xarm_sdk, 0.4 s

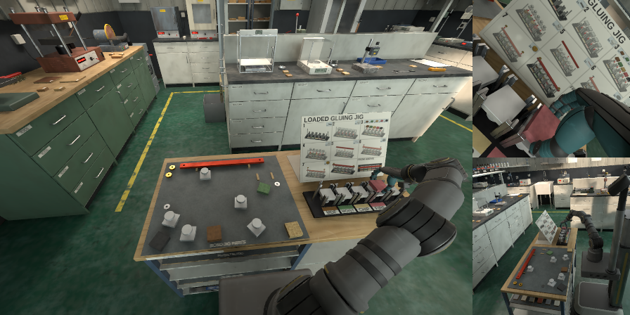R 408 -463 87, 0 0 -100, 100 1 0, 45, tips 13 9 105, 18 67 105, 3 67 105. Base. Camera 23 149 632, 74 -8 -67, -10 -99 0
arm.set_servo_cartesian([408.4, -462.9, 87.2, 180.0, -0.2, 90.3])
arm.set_gripper_position(477)
arm.move_thumb(13.1, 9.1, 104.7)
arm.move_index(17.9, 66.8, 105.5)
arm.move_middle(3.2, 67.1, 105.1)
base.move(0.0, 0.0, 0.0)

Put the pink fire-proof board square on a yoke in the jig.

arm.set_servo_cartesian([409.1, -463.4, 73.2, 180.0, -0.2, 90.3])
arm.set_gripper_position(320)
arm.move_thumb(13.9, 23.9, 103.3)
arm.move_index(17.6, 57.5, 104.4)
arm.move_middle(3.3, 61.9, 104.1)
base.move(0.0, 0.1, 0.0)
